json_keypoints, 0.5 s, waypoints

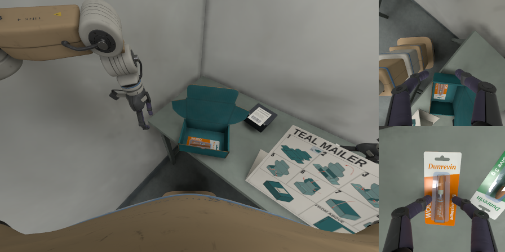R 300 -735 22, 14 -5 -99, -76 -65 -7, 40, tips 0 -28 146, 0 28 146. L 400 160 205, 0 -3 -100, 100 0 0, 53, tips 0 35 146, 0 -34 146. Base. Head 0 55. Camera 90 -4 604, 57 0 -82, 0 -100 0
{"right": {"points": [283.7, -728.6, 140.6, 323.1, -715.5, 24.0, 277.5, -754.3, 19.8], "thumb": [0.0, -28.4, 145.9], "index": [0.0, 28.3, 146.5]}, "left": {"points": [399.7, 163.5, 325.1, 436.1, 159.5, 205.1, 362.9, 159.7, 205.2], "thumb": [0.0, 35.3, 145.8], "index": [0.0, -34.5, 146.4]}, "base": [0.0, 0.0, 0.000], "head": [-0.001, 0.961]}

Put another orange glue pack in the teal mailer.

{"right": {"points": [282.3, -728.3, 137.1, 316.7, -720.2, 20.1, 282.0, -749.7, 16.8], "thumb": [0.0, -21.1, 146.5], "index": [0.0, 20.0, 147.1]}, "left": {"points": [399.1, 164.0, 325.3, 435.8, 159.9, 205.3, 362.1, 160.1, 205.4], "thumb": [0.0, 35.6, 145.8], "index": [0.0, -34.8, 146.5]}, "base": [0.1, 0.0, 0.000]}
